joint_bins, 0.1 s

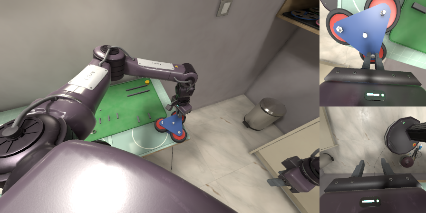R joints 119 69 -127 126 -76 3 89, 371 -290 974, 0 1 -100, -82 57 0, 50. L joints 81 29 -101 82 -73 -6 116, 511 136 856, 0 0 -100, 45 90 0, 12. Torso joints 774. Base. Head 30 54. Camera 119 36 1475, 51 29 -81, 50 -87 0

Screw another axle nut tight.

128 128 128 128 128 128 128 116 133 128 120 130 134 133 87 0 128 128 128 128 128 128
